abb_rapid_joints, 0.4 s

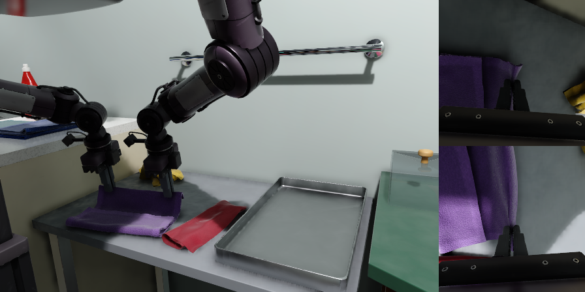R joints 27 5 -68 68 -40 -61 4, 404 62 779, 19 3 -98, 97 16 19, 4. L joints -12 30 -18 96 -35 -60 -20, 374 242 780, 18 4 -98, 97 16 19, 4. Torso joints 871. Base. Camera -257 -432 1104, 86 44 -25, 44 -90 -4
T_ROB_R: MoveAbsJ [27.4,5.5,-67.7,67.7,-39.6,-61.3,3.8], vmax, fine, tool0;
T_ROB_R: g_MoveTo 4.3;
T_ROB_L: MoveAbsJ [-11.5,29.9,-18.3,95.9,-35.0,-60.4,-19.9], vmax, fine, tool0;
T_ROB_L: g_MoveTo 4.4;
Set_torso [871.0];
Set_base [0.0,0.0,0.0];

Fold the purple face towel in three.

T_ROB_R: MoveAbsJ [28.1,12.4,-79.0,79.4,-28.2,-62.9,6.1], vmax, fine, tool0;
T_ROB_R: g_MoveTo 5.0;
T_ROB_L: MoveAbsJ [-17.4,40.3,-28.7,104.8,-14.0,-55.3,-22.4], vmax, fine, tool0;
T_ROB_L: g_MoveTo 5.0;
Set_base [0.1,0.0,0.0];
